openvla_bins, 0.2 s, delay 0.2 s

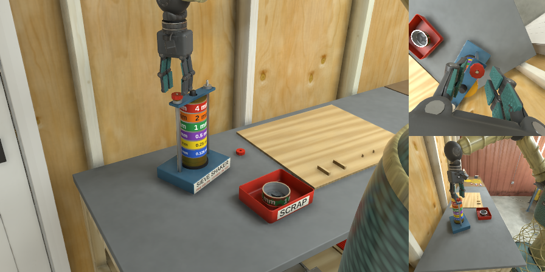R -75 -139 1082, 0 88 48, -93 -17 33, 46. Camera 718, 0 -88 -48

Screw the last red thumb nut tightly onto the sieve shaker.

143 121 139 128 110 119 105
